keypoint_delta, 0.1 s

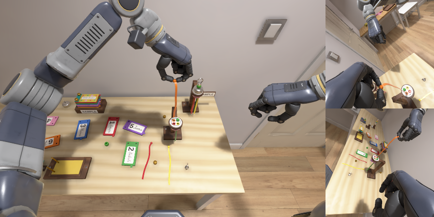R 299 361 269, -1 100 0, -91 -1 42, 6, tips 18 32 106, 18 62 108, 7 43 74, -10 40 66, -21 39 60. L 38 296 359, 0 100 0, -100 0 -1, 0, tips 17 -34 106, 19 -55 109, 7 -44 67, -10 -42 60, -22 -40 54. Base. Head 0 49. Camera 657, 0 76 65, 100 0 0

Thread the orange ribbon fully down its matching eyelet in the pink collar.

R500500500504500498496500502t500500500i500500500m500500500r500500500l500500500 L500507499t500498499i501504498m500500500r500500500l501500500 B500500500
